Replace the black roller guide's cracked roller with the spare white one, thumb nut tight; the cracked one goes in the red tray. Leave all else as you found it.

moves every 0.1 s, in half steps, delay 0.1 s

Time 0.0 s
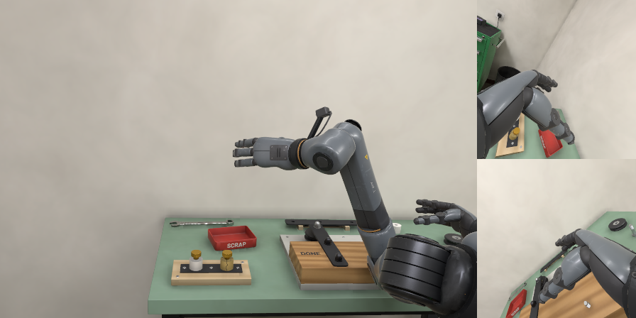C513 R621587508411516542543499590096t517487622i529606624m506607625r482607621e714637435 L516549501489532594599502511096t517513622i529394623m506393625r482393621e592608474

hold
E490499
E466497
E432495
E402492
E383491
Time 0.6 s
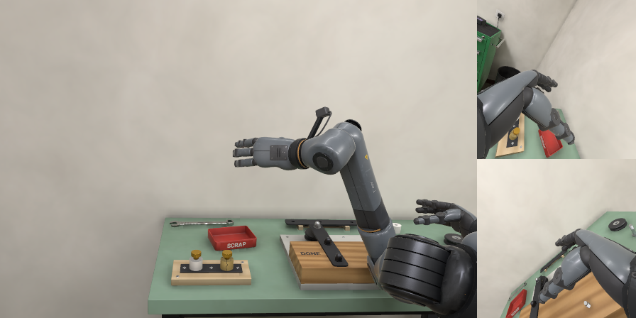C513 R621587508411516542543499590096t517487622i529606624m506607625r482607621e714637435 L516549501489532594599502511096t517513622i529394623m506393625r482393621e592608474

E382491
E398492
E430494
hold
hold
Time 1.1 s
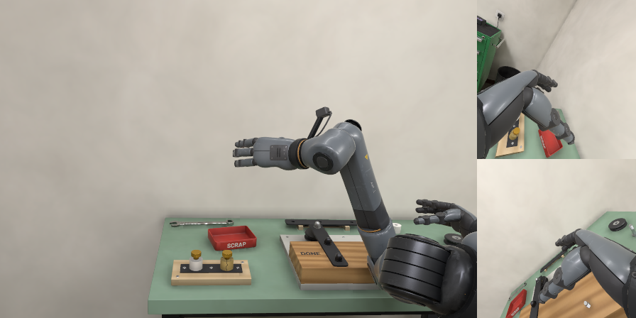C513 R621587508411516542543499590096t517487622i529606624m506607625r482607621e714637435 L516549501489532594599502511096t517513622i529394623m506393625r482393621e592608474

hold
hold
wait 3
R500496500 L500496500
R500488500e500488500 L500488500e500488500
R500476500e500474498 L500476500e500476498
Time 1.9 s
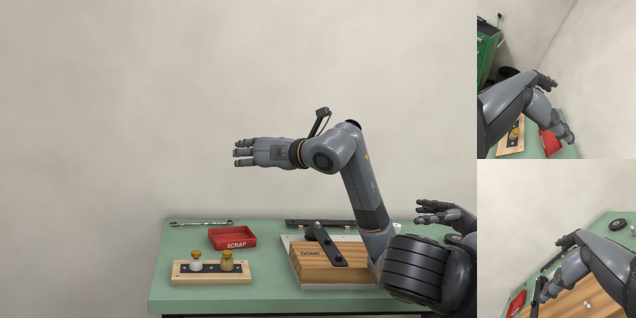C513 R621586508411516542543499590096t517487622i529606624m506607625r482607621e714636435 L516549501489532594599502511096t517513622i529394623m506393625r482393621e592607475

R500464498e500464498 L500464498e500464498
R500456498e500458502 L500456498e500456502
R500446500e496456510 L500446500e497448506
R500452500e497458506 L500452500e497452504
R500460500e500460500 L500460500e500460500
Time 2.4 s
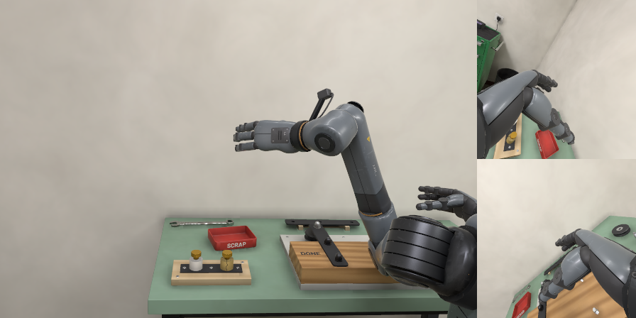C513 R621574508411516542543499590096t517487622i529606624m506607625r482607621e714625436 L516537501489532594599502511096t517513622i529394623m506393625r482393621e591595475

R500460500e500460500 L500462500e500462500
R500458500e500460502 L500458500e500460500
R500462500e500460498 L500462500e500462500
R500462500e500460498 L500462500e500462498
R500460498e500460498 L500460500e500460500
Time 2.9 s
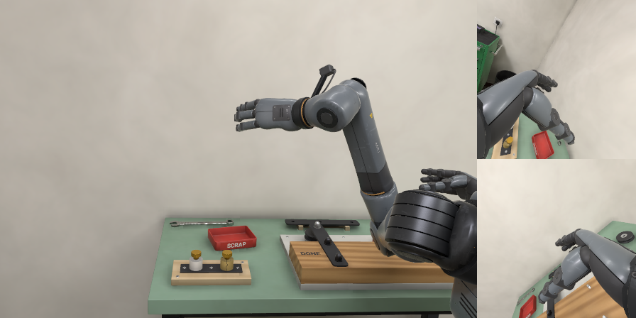C513 R621565508411516542543499590096t517487622i529606624m506607625r482607621e714616436 L516527501489532594599502511096t517513622i529394623m506393625r482393621e591586475

R500460498e500460500 L500460498e500460500
R500462500e500462500 L500462498e500462500
R500460500e500462500 L500460500e500460500
R500460500e500460500 L500460500e500460500
R500462500e500460498 L500462500e500462498
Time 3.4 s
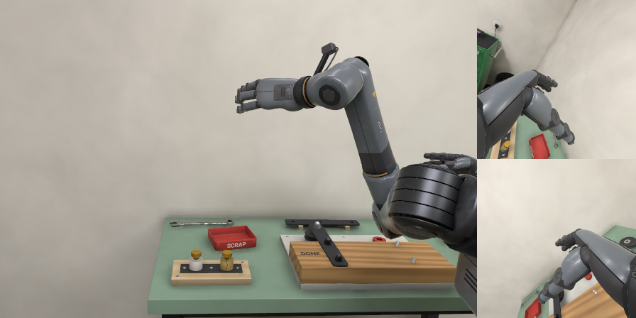C513 R621554508411516542543499590096t517487622i529606624m506607625r482607621e714605436 L516516501489532594599502511096t517513622i529394623m506393625r482393621e591575475

R500464500e500460498 L500462500e500464498
R500468500e501462494 L500466500e503466496
R500478500e504470490 L500478500e505476493
R500490500e503484494 L500490500
hold
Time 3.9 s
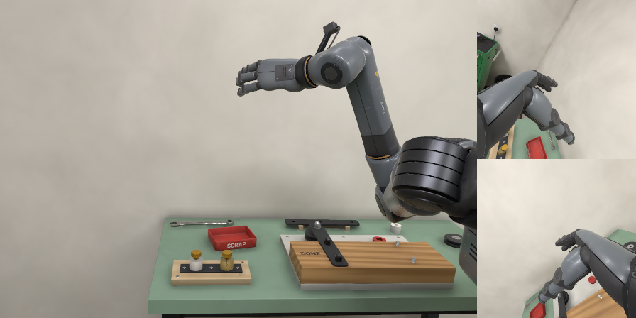C513 R621544508411516542543499590096t517487622i529606624m506607625r482607621e714594435 L516507501489532594599502511096t517513622i529394623m506393625r482393621e592566474

hold
hold
hold
hold
R500498498 B498500507
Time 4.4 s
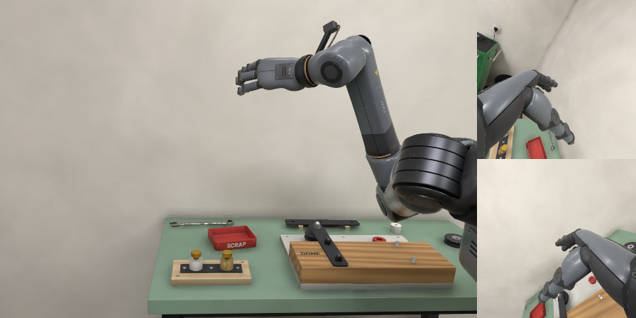C513 R621544508411516542543499590096t517487622i529606624m506607625r482607621e714594435 L516507501489532594599502511096t517513622i529394623m506393625r482393621e592566474

B495500521
L499500496 B491500540
R494498497 L495500493 B488499555
R493498494 L493500492 B486499564
L495498495 B485499567
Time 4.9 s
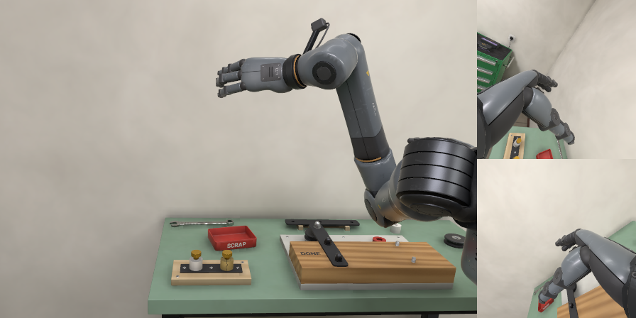C513 R605544502406516530531499595096t517487622i529606623m506607625r482607621e709594440 L502507481477532592597502524096t517513622i529394623m506393625r482393621e583566466

B485499564
B486499557
B489499546
B492500531
L502500505 B497500514
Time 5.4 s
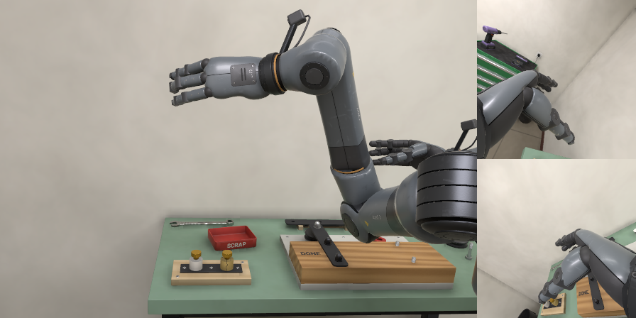C513 R580544485402516509509499600096t517487622i529606623m506607625r482607621e693594449 L484506441457532584589502545096t517513622i529394623m506393625r482393621e565565444

R504500505 L502500508 B506500508
L504500509 B519500516
R500502509 L500502509 B534501532
R490504508 B546502545
R486506508 L487508506 B553503552
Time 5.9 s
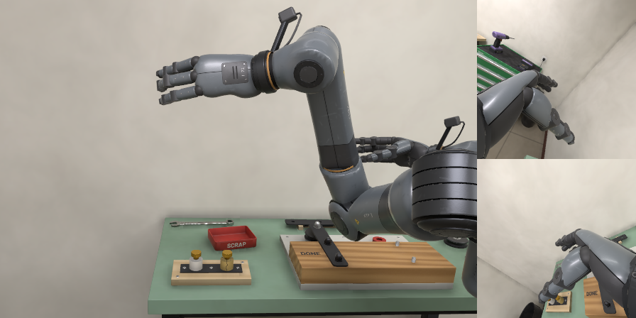C513 R567544492401516500500499600096t517487622i529606623m506607625r482607621e682594467 L476506441450532580585502553096t517513622i529394623m506393625r482393621e555566450

B555503552
B553502548
B545502540
L505496497 B533501530
B517500516
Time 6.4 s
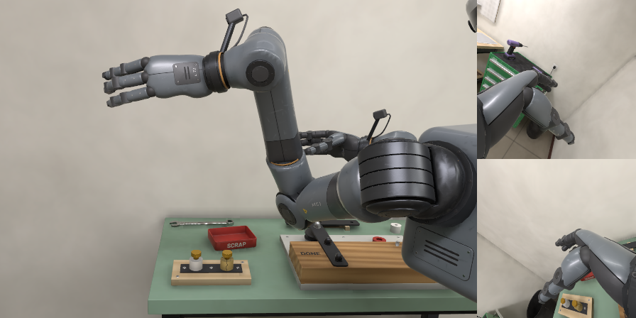C513 R536545505403516483482500598096t517487622i529606623m506607625r482607621e655594498 L455507438437533570575502566096t517513622i529394623m506393625r482393621e533566460

R507496493 L506496494
hold
hold
hold
hold
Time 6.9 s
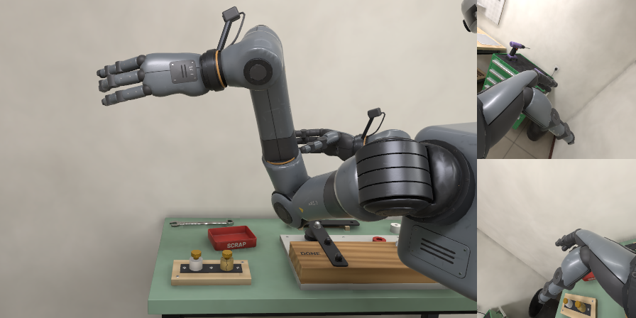C513 R537544504403516482482499598096t517487622i529606623m506607625r482607621e655594499 L456506437436532570574502567096t517513622i529394623m506393625r482393621e532566460

hold
R501498499
hold
hold
hold
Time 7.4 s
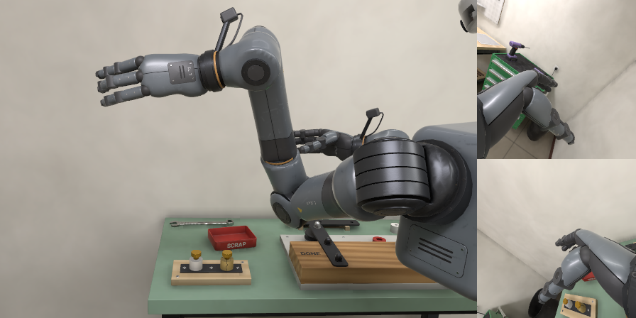C513 R536544504403516482482499598096t517487622i529606623m506607625r482607621e655594500 L455506438436532570574502567096t517513622i529394623m506393625r482393621e532566461

hold
Lr501508501
Lr503537497
Lr505562472
Lr504556453
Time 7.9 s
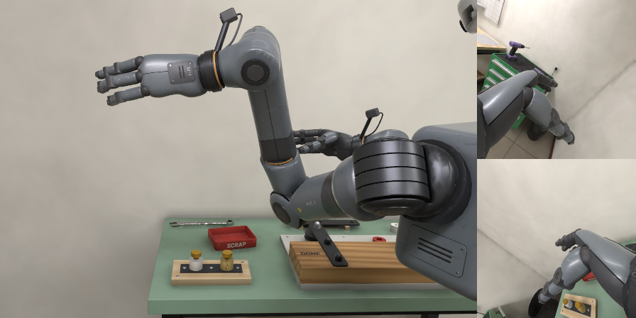C513 R536544505403516482482499598096t517487622i529606623m506607625r482607621e655594500 L455507438436532570574502567096t517513622i529394623m506393625r485430617e532566460

Lr502530451
Lr500507471
Lr500500489
Lr500499496
L501502501t500495501i499505501m500506500
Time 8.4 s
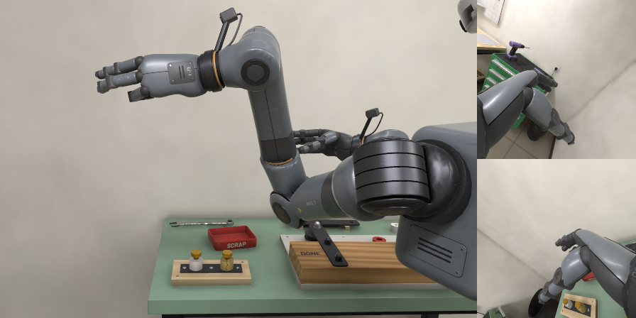C513 R536544505403516482482499598096t517487622i529606623m506607625r482607621e655594500 L455507438436532570574502567096t517513622i529394623m506393625r487460568e532566460

L503504503t500489502i499511501m500511500r500500499e497512492
L503504503t500487502i499511501m500512500e494514489
Lt500488501i499512500m500512500
Li499512500m500512500
L500500500i499511500m500512500
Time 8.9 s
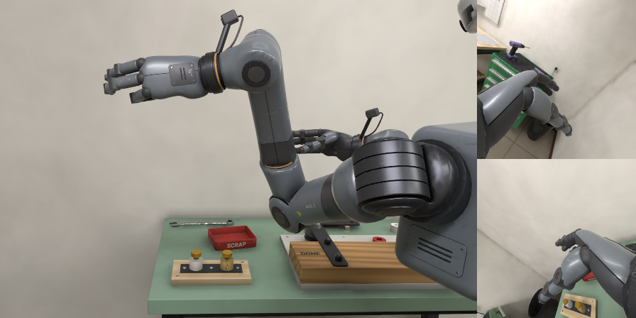C513 R536544505403516482482499598096t517487622i529606623m506607625r482607621e655594500 L455507438436532570574502567073t517498626i528409625m506408625r487460567e532568459

Lt500497498i499511500m500512500
Lt500492499i499512500m500512500
Lt500489500i499510500m500511500
Rm500491501r500497501 Lt500488500i500505500m500505500
Rm500466493r502477499 Lt500489500i500503500m500503500
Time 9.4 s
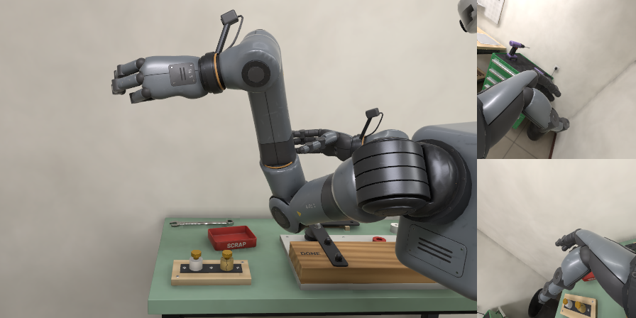C513 R536544505403516482482499598096t517487622i529606623m506605625r482606621e655594500 L455507438436532570574502567043t517487624i526427625m506427625r487460567e532568459

Ri500499500m500445472r505443481 Lt500499500i500503500m500502500r500500499
Rm500449457r505439456 Lt500499500m500503500r500500497
Rm500471461r503459450 Lt500499500
Lr500500497
Rr500498488 Lt500497500r500500497
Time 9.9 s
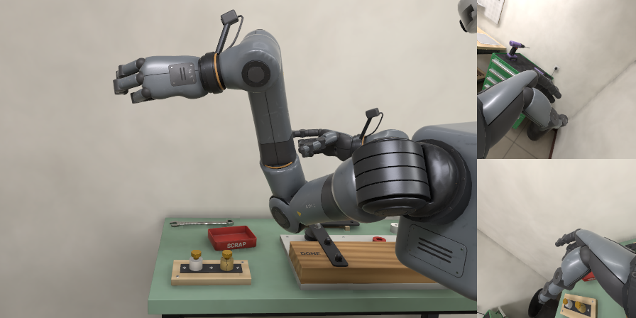C513 R536544505403516482482499598071t517487622i529605624m506545582r487540577e655594500 L455507438436532570574502567036t517482624i526429625m506429625r487460564e532568459

Rm500499495r500500495 Lr500499498
Rr500501496 Lt500497500i500498500m500499500r500500504
Rm500500497 L499498499497500503500
L496490496493498507500
L493482493486494511500m500499500r500500501
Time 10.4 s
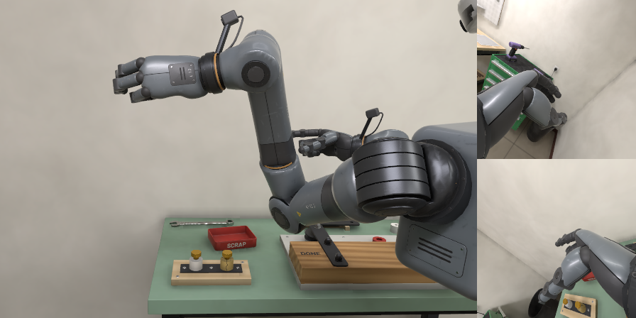C513 R536544505403516482482499598071t517487622i529605624m506544575r487540567e655594500 L455507438436533569574504567034t517479624i526428625m506429625r487460566e532568459

L490474493478492517500
L489466494471492524500
L487460499463490531500e470530462
L490452504455488534500e464536454
L492448511448488539500e463536447
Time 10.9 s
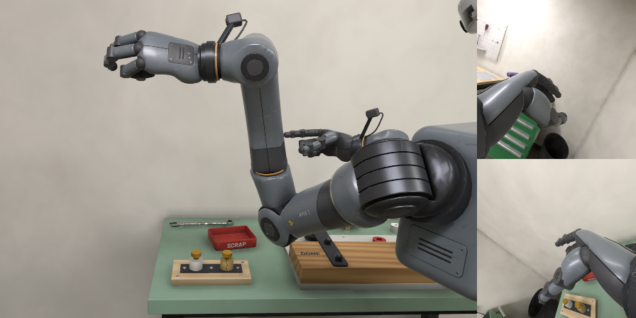C513 R536544505403516482482499598071t517487622i529605624m506544575r487540567e655594500 L451497437422534552562544565034t517478624i526428625m506428625r487460567e524574450

L495444526440488544500e464538437
L500446542430486549500e463540427
L508452564421486552500e463540415
L515466588413488557500e464538406
L521490613406492559500e467534394
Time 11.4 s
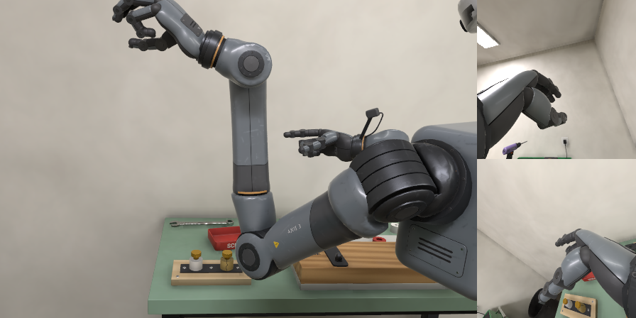C513 R536544505403516482482499598071t517487622i529605624m506544575r487540567e655594500 L451483450404518521522596518034t517478624i526428625m506428625r487460567e513584430

L525522637400494562500
L531562657394498565500
L535610667392506565500
L540656662393516563500e483496374
L545692645399526560500e489488388
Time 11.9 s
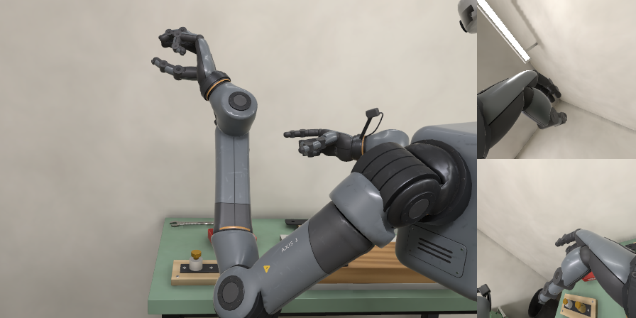C513 R536544505403516482482499598071t517487622i529605624m506544575r487540567e655594500 L461505492406478525467563430034t517478624i526428625m506428625r487460567e507588397

L549708621411536550500
L550702597425544539500
L549684576439550527500
L547660560449554515500e484478490
L546638553455556506500e480480514
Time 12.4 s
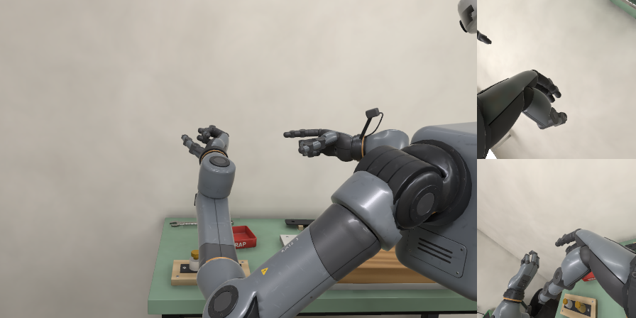C513 R536544505403516482482499598071t517487622i529605624m506544575r487540567e655594500 L476557518436481574425496434034t517478624i526428625m506428625r487460567e504583384

L546616548458554498500e478482534
L550600543457552489500e476484553
L557590539455552486500e476480564
L571586533450554488500e477474575
L586586523445556491500e477466584
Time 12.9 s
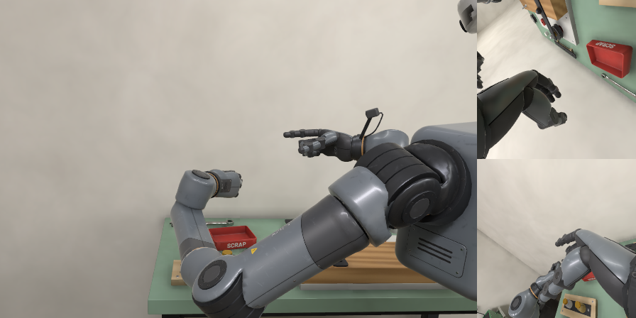C513 R536544505403516482482499598071t517487622i529605624m506544575r487540567e655594500 L493586530482520596402486484034t517478624i526428625m506428625r487460567e499578398

L593580511441556495500
L590570496441554501500
L575558484445548508500e484444579
L552546473449542512500e485440569
L528534466452536515500e491440561
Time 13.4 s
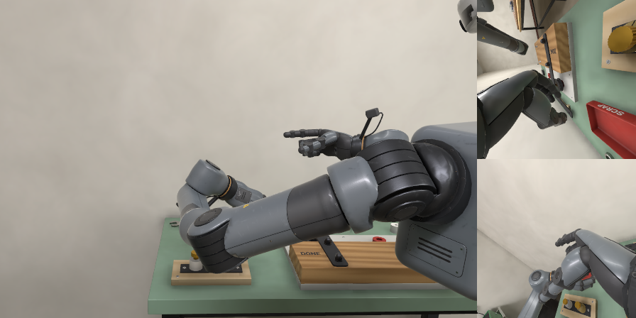C513 R536544505403516483482499598071t517487622i529605624m506544575r487540567e655594500 L516606526522567571408489538034t517478624i526428625m506428625r487460567e494565420

L510524462455530515500e496444555
L494514460456524516500e499444550
L480506461459518519500e499446544
L470496462462514519500e500448537
L463488464465512519500e505454532
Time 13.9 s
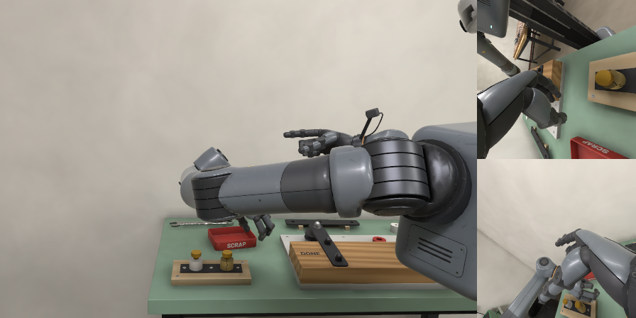C513 R536544505403516482482499598071t517487622i529605624m506544575r487540567e655595500 L513611514520592534420496560034t517478624i526428625m506428625r487460567e493550432

L462480468468508519500e506454528
L463476472472506517500e506458523
L464474473476504516500e503460520
L466476478479502516500e504468516
L470476482482500513500e506474511
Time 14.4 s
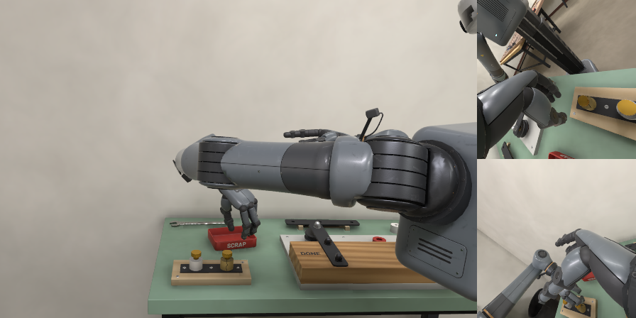C513 R536544505403516482482499598071t517487622i529605624m506544575r487540567e655595500 L502605506507599510424499565034t517478624i526428625m506428625r487460567e494541437

L477478486486500509500e506478508
L483482489490500507500e503484506
L489488492493500504500e501490507
hold
L499498501499500501500
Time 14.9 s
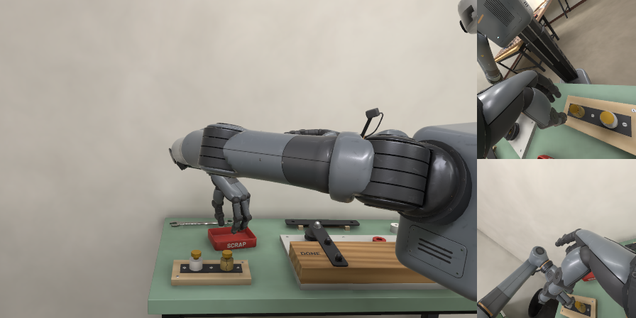C513 R536544505403516482482499598071t517487622i529605624m506544575r487540567e655595500 L497600502501600500424500565034t517478624i526428625m506428625r487460567e495535439

L500500500
hold
hold
L500512497
L499526493
L499538490
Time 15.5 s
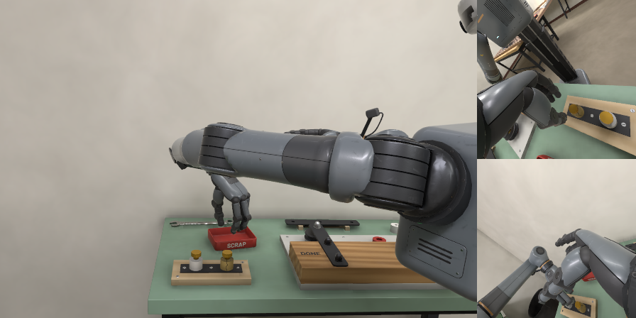C513 R536544505403516482482499598071t517487622i529605624m506544575r487540567e654595500 L497601502500600500424500565034t517478624i526428625m506428625r487460567e495536439

L500544489
L500546489
L499542490
L499536493
L500528497
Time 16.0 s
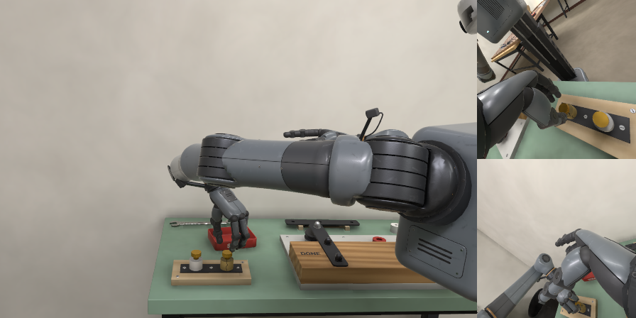C513 R536544505403516482482499598071t517487622i529605624m506544575r487540567e654595500 L496614499500600500424500565034t517478624i526428625m506428625r487460567e495541438

L501520499
L500514500
L500508500
hold
hold
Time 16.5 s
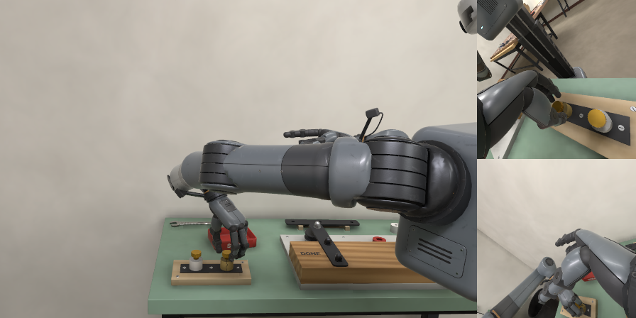C513 R536544505403516482482499598071t517487622i529605624m506544575r487540567e654595500 L497618499500600500424500565034t517478624i526428625m506428625r487460567e495543439

L500498500t500497500i500503500m500503500
Lt500491500i499509500m500509500
Lt500493500i499507500m500507500
Lt501485496i499508498m500507497r500500499
Lt503467486i499515494m500514493r500500497
Lt507451471i498524489m500523487
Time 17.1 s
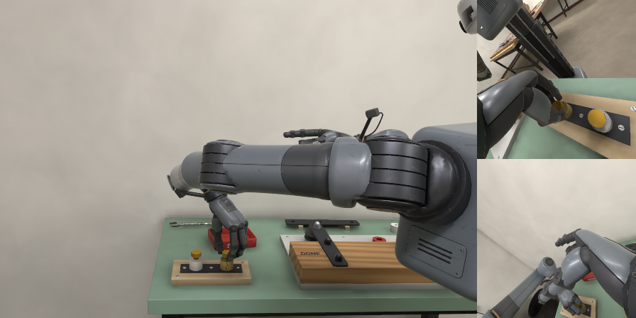C513 R536544505403516482482499598071t517487622i529605624m506544575r487540567e655595500 L496618499500600500424500565018t517471623i525437624m506435624r487460566e495543439

Lt508450467i498524488m500525486r500500497
Lt509450467i498526488m500527486r500500497
Lr500500497
Lr500500497
Lm500527485r500500497
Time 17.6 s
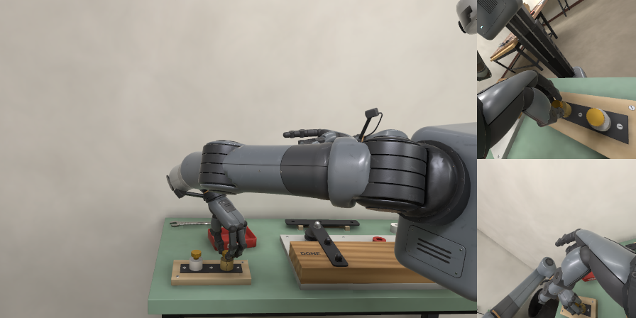C513 R536544505403516482482499598071t517487622i529605624m506544575r487540567e654595500 L496618499500600500424500565015t516468623i525438623m506435624r487460562e495543439

L504498499500498500500
L504498499500488500500r500499497
L503498500500476500500
L503498500501468499500
L503498500501460499500r500499499
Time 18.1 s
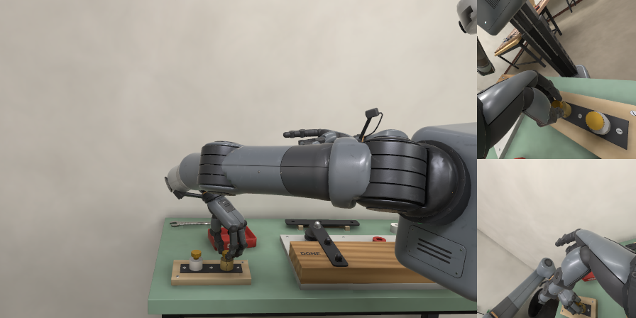C513 R536544505403516482482499598071t517487622i529605624m506544575r487540567e654595500 L496618499500600499418500557015t515468622i525439623m506435624r487459558e495544437

L504498501501452499500
L506496506501446499500t510452469i498521490r500499499
R503500503 L504496507500438500500
L506496508501428499500t513453470i499519491r500499500
L506496508503416500500t514454471i499518491
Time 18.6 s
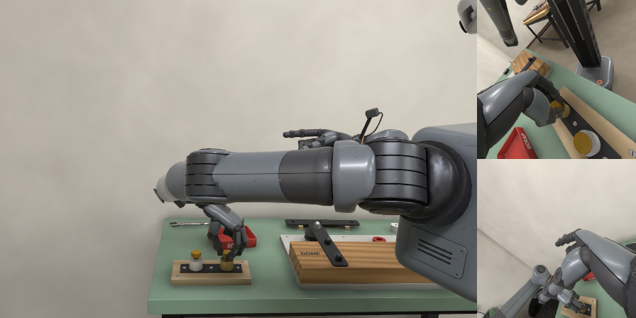C513 R536544504403516482482499598071t517487622i529605624m506544575r487540567e655595500 L496618498500600499400500508013t512467622i525442622m506433624r486458556e488545422

L503496508503406500500
L500496508501398499500t512455473m500528486
L499496507501392499500m500527486
L497496506503396500500t508454471i498521490e492456431
L496496504504404499500
